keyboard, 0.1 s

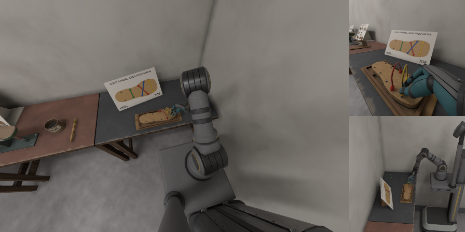R -14 677 415, -56 75 -36, -56 -3 83, 0, tips 13 34 105, 13 47 106, 6 37 55. Base. Camera 741, 0 86 51, 100 0 0

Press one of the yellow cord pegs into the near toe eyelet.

> f1 s1
